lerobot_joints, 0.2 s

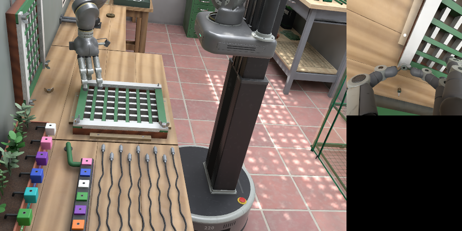R joints 38 73 58 99 -91 66 -77, 610 41 849, -1 3 -100, -34 94 4, 29, tips 0 -28 158, 30 109 169, 0 24 160, -30 108 169. Torso joints 851. Base. Camera 484 1468 1600, -16 -83 -54, -99 10 13
{"j1.pos": 38.5, "j2.pos": 72.9, "j3.pos": 58.3, "j4.pos": 99.2, "j5.pos": -91.3, "j6.pos": 65.6, "j7.pos": -77.4, "grip.pos": 19, "thumb_x.pos": 0.0, "thumb_y.pos": -28.2, "thumb_z.pos": 157.8, "index_x.pos": 30.3, "index_y.pos": 108.6, "index_z.pos": 169.0, "middle_x.pos": 0.0, "middle_y.pos": 24.5, "middle_z.pos": 160.1, "ring_x.pos": -30.3, "ring_y.pos": 108.3, "ring_z.pos": 168.8, "t1.pos": 850.9, "forward.pos": 0.0, "left.pos": 0.0, "turn_left.pos": 0.0}

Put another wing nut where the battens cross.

{"j1.pos": 38.5, "j2.pos": 72.8, "j3.pos": 58.3, "j4.pos": 99.5, "j5.pos": -91.4, "j6.pos": 65.5, "j7.pos": -77.3, "grip.pos": 10, "thumb_x.pos": 0.0, "thumb_y.pos": -26.2, "thumb_z.pos": 157.0, "index_x.pos": 30.3, "index_y.pos": 108.2, "index_z.pos": 169.3, "middle_x.pos": 0.0, "middle_y.pos": 21.7, "middle_z.pos": 159.0, "ring_x.pos": -30.3, "ring_y.pos": 108.4, "ring_z.pos": 168.7, "t1.pos": 850.8, "forward.pos": -0.1, "left.pos": 0.0, "turn_left.pos": 0.0}
